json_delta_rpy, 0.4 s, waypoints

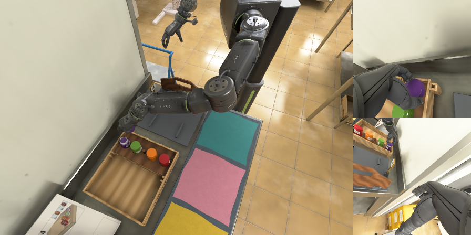R 378 -29 222, 0 0 -100, 92 39 0, 81, tips 13 -10 103, 18 89 104, 3 90 105, -11 90 102, -24 88 86. L 605 420 114, 2 -7 -100, -96 -28 0, 38, tips 14 -15 104, 20 -66 105, 6 -66 105, -8 -35 48, -18 -34 43. Base. Camera 381 839 857, 0 -53 -85, -100 5 -3

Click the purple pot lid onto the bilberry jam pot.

{"right": {"position": {"x": 0.4, "y": -0.3, "z": 0.2}, "rotation": {"roll": 0.0, "pitch": 0.0, "yaw": -0.5}}, "left": {"position": {"x": 34.1, "y": 42.4, "z": -2.0}, "rotation": {"roll": 0.4, "pitch": -0.2, "yaw": 0.5}, "grip": 0.29, "thumb": {"thumb_x": 1.2, "thumb_y": -17.5, "thumb_z": -4.0}, "index": {"index_x": -0.3, "index_y": 8.3, "index_z": -1.3}, "middle": {"middle_x": -0.3, "middle_y": 8.3, "middle_z": -1.8}, "ring": {"ring_x": -0.1, "ring_y": 0.3, "ring_z": 0.8}, "little": {"little_x": 0.3, "little_y": 0.0, "little_z": 0.0}}}
